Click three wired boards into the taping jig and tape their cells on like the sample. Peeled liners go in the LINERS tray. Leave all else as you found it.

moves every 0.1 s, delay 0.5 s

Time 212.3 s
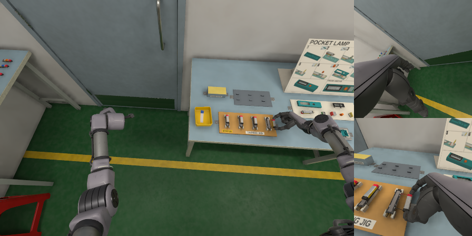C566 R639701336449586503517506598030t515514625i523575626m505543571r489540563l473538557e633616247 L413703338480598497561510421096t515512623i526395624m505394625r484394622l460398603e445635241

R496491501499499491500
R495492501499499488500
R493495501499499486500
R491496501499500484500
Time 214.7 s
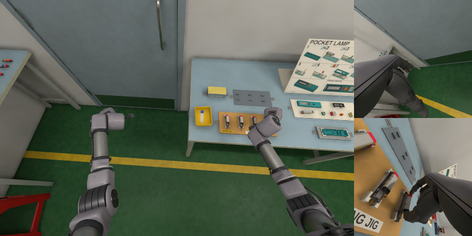C566 R629695338560580496516493598030t515515625i523575626m505545567r488542559l473539553e605643236 L413703338480598497561510421096t515512623i526395624m505394625r484394622l460398603e445635241

R496504500499500488500
R497503500499500488500t500506499i500494499
R498503500500500489500t500505499i500495499
R498503500500499491500t500505499
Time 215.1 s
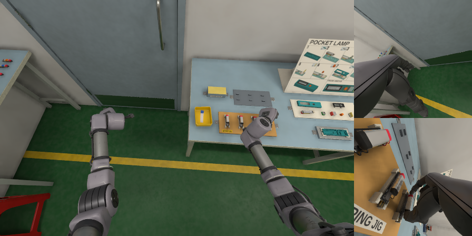C566 R627695338573568495514491599030t515514625i523575626m505545567r488542559l473539553e597646237 L413703338480598497561510421096t515512623i526395624m505394625r484394622l460398603e445635241

Rt500502500i500498500
Ri500499500r500499501l500500501
Rm500499501
R500500500
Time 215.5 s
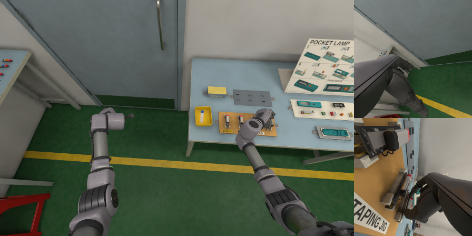C566 R626696338583555495513490599020t515521624i522567625m505545567r488542559l473539553e591648239 L413703338480598497561510421096t515512623i526395624m505394625r484394622l460398603e445635241

R500500500500500499500r500500501
R500501500499500497500t500502500i500497500
R499501500499500497500
hold
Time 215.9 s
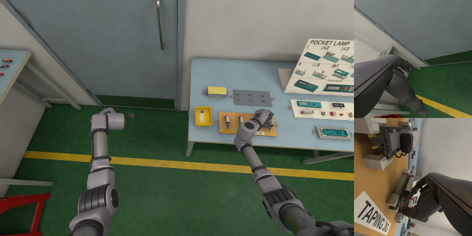C566 R626697338587550495512489599016t515524624i522566625m505545567r488541559l473539554e589649240 L413703338480598497561510421096t515512623i526395624m505394625r484394622l460398603e445635241

hold
hold
Ri500497499
Rt500499500i500499499
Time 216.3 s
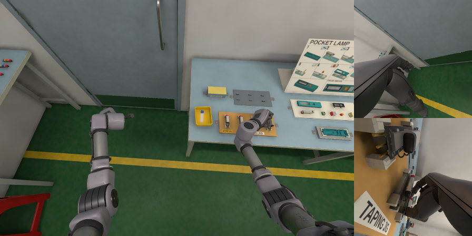C566 R626697338588548495511489599014t515525624i522565625m505544568r488541560l473539554e589649240 L413703338480598497561510421096t515512623i526395624m505394625r484394622l460398603e445635241

Rt500493501i501507501m500500503r500499502l500499502
Rt500486501i502515501m500500506r500499505l500499504
Rt500485501i502517501m500500506r500499505l500499505
Rt500487500i501514500
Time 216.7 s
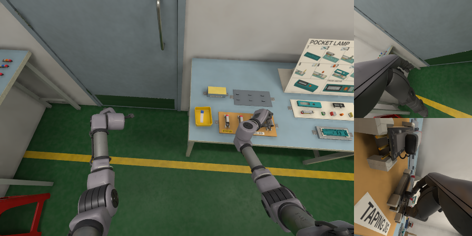C566 R626696338588547495511489599013t515526624i522565625m505544568r488541560l473539554e588649240 L413703338480598497561510421096t515512623i526395624m505394625r484394622l460398603e445635241

Rt501490500i501506500
Rt501493499
hold
R500500500500500501500
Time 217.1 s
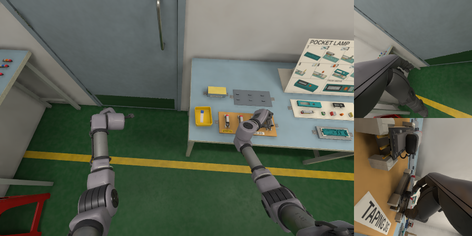C566 R626697338588547495511489599026t514518625i523574626m505543572r489540564l473538557e588649240 L413703338480598497561510421096t515512623i526395624m505394625r484394622l460398603e445635241

R501500499500500503500t501498500
R502499499501500507500
R502498499501500510500t502500501
R503497500501500513500
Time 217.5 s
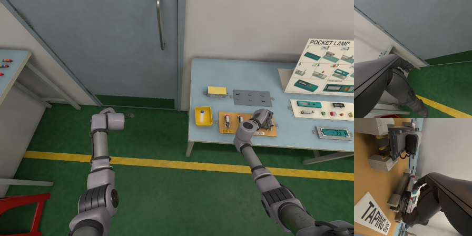C566 R626697338588547495511490599040t514508624i524584626m505543574r489540566l473538560e588649240 L413703338480598497561510421096t515512623i526395624m505394625r484394622l460398603e445635241

R503497500501500516500t501502500
R504497500501500518500t501502500
R504498499501500519500
R504497500502500519500t501502500
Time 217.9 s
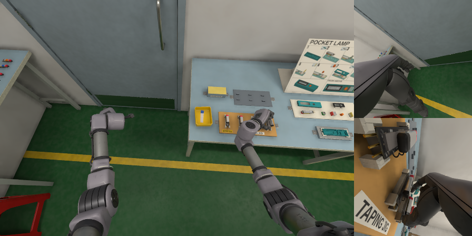C566 R626697338585553495512490599042t515506624i524584626m505543574r489540566l473538560e590649240 L413703338480598497561510421096t515512623i526395624m505394625r484394622l460398603e445635241

R504497500502500518500t500503500
R504497500501500518500
R504498499501500519500t499501500
R504498499501500519500
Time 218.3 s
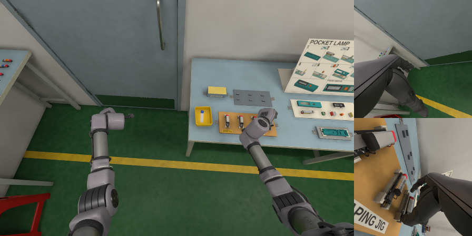C566 R627696338570571496514492599041t516507624i524584626m505543574r489540566l473538560e596647237 L413703338480598497561510421096t515512623i526395624m505394625r484394622l460398603e445635241

R505498499501501519500
R505498500501500519500
R504498500501500519500
R504499499501500519500
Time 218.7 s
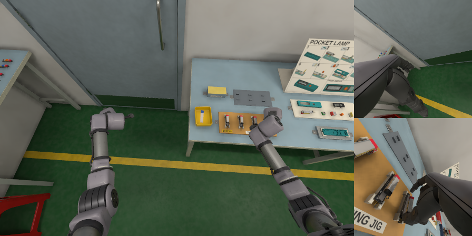C566 R628696338550587497516494599039t516510624i524584626m505543574r489540566l473538560e606642235 L413703338480598497561510421096t515512623i526395624m505394625r484394622l460398603e445635241

R504499499501500518500
R504499500502500516500
R504499500501500514500
R503500499501500511500
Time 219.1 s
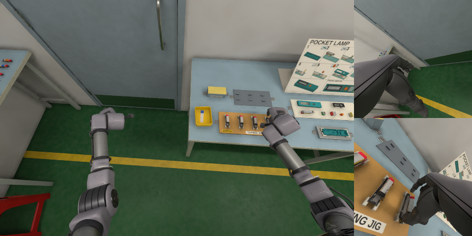C566 R628695338525597498517497599039t515510624i524584626m505543574r489540566l473538560e618635234 L413703338480598497561510421096t515512623i526395624m505394625r484394622l460398603e445635241

R502500500500500507500
R501500500500501504500
hold
R500500499500500501500
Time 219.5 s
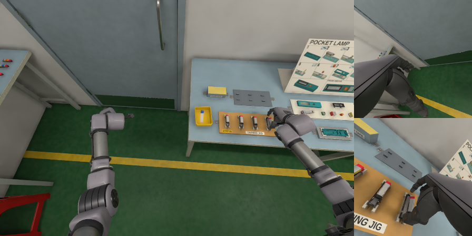C566 R629695338501600500517500598039t515510624i524584626m505543574r489540566l473538560e628626234 L413703338480598497561510421096t515512623i526395624m505394625r484394622l460398603e445635241

hold
R500500500
hold
hold
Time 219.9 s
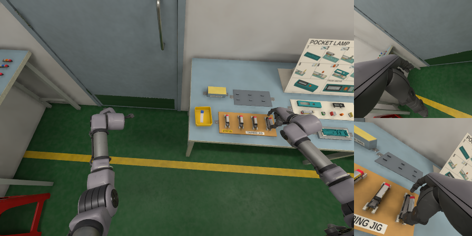C566 R629695338492600500518501598039t515510624i524584626m505543574r489540566l473538560e631622235 L413703338480598497561510421096t515512623i526395624m505394625r484394622l460398603e445635241

hold
hold
hold
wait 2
R501500499501499501500
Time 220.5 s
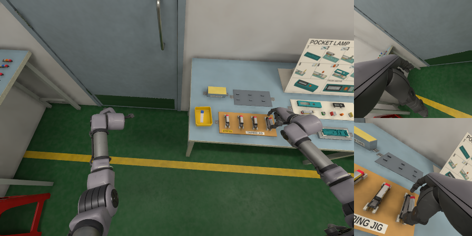C566 R629695337491600500517501598039t515510624i524584626m505543574r489540566l473538560e632621235 L413703338480598497561510421096t515512623i526395624m505394625r484394622l460398603e445635241

R503500500501497502500
R506500500501495504500
R507499501501495505500
R507500500502495505500
R506501500502496504500
R504503500501497503500
R502505501
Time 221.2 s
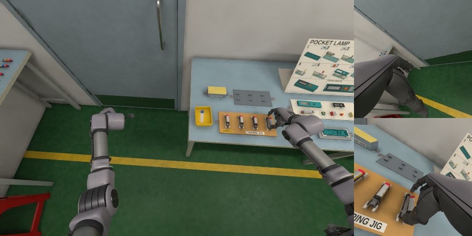C566 R630695337489599501515501599039t515510624i524584626m505543574r489540566l473538560e633620235 L413703338480598497561510421096t515512623i526395624m505394625r484394622l460398603e445635241

R500504501
hold
hold
Ri500499500
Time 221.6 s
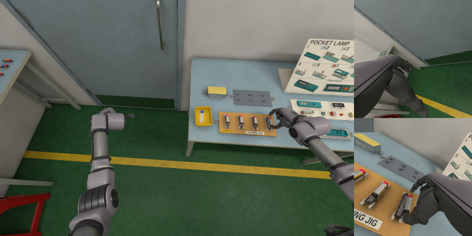C566 R632695337483598502508499600039t515510624i524584626m505543574r489540566l473538560e635617236 L413703338480598497561510421096t515512623i526395624m505394625r484394622l460398603e445635241

Rt500504500i500496500
hold
Ri500495500
Rt500503500i500495500
Rt500503500i500495500
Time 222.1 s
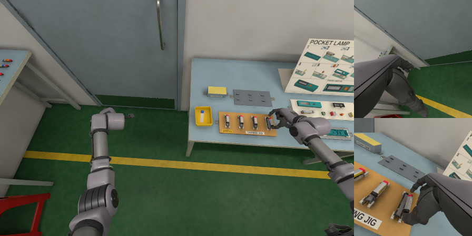C566 R633697338482598502508499600039t515510624i524584626m505543574r489540566l473538560e634617237 L413703338480598497561510421096t515512623i526395624m505394625r484394622l460398603e445635241

Rt500503500i500494500
Rt500501500i500498500
Rt501505500i500494499m500500498r500500499l500500498
Rm500500497r500500497
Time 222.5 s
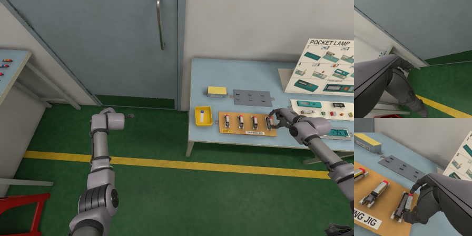C566 R632697338482598502508499600033t515513624i523579626m505543574r489540566l473538560e634618237 L413703338480598497561510421096t515512623i526395624m505394625r484394622l460398603e445635241

Rt501507499i500493499m500500497l500500497
Rt500508499m500500497r500500497
Rm500500497r500500497l500500498
Rt500506500m500500497l500500498
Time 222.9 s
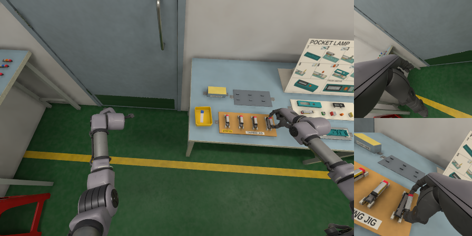C566 R632697338482598502508499600031t515514624i523576626m505543574r489540566l473538560e634618237 L413703338480598497561510421096t515512623i526395624m505394625r484394622l460398603e445635241

hold
Rt502506500m500501498r500501498l500501498
R500500500500501498500
R499498500499503496500
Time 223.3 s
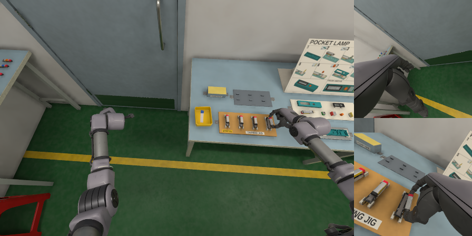C566 R632697338482598502508499600030t515515624i523575626m505544570r489540562l473538557e634618237 L413703338480598497561510421096t515512623i526395624m505394625r484394622l460398603e445635241

R498498499498505495500
R498497500499505495500
R498497500499505495500
R498497500499504494500
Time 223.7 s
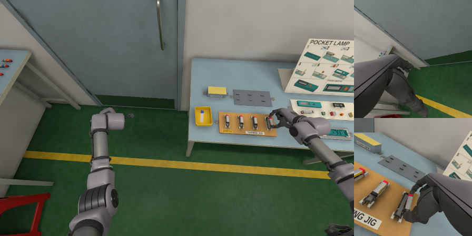C566 R633697338482598502508499600030t515514625i523575626m505544567r489541560l473538554e634618237 L413703338480598497561510421096t515512623i526395624m505394625r484394622l460398603e445635241

R497499500499503491500
R496500501499501488500
R495500501499500485500
R494500501499500483500
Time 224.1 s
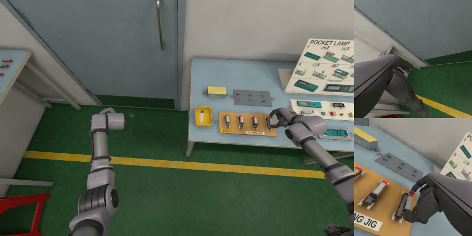C566 R632696338489599501514500599031t515514625i523575626m505545567r488541559l473539554e633619236 L413703338480598497561510421096t515512623i526395624m505394625r484394622l460398603e445635241

R493501500499500481500
R493501500499500481500
R494501500499500480500
R494501501498500480500
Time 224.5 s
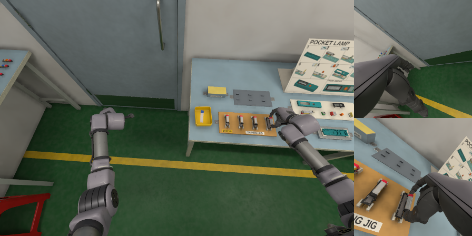C566 R632695338503600500517499598031t515514625i523575626m505545567r488541559l473539554e630623235 L413703338480598497561510421096t515512623i526395624m505394625r484394622l460398603e445635241

R493502501498500481500
R493502501499500481500
R494502500499500480500
R494502500499500480500
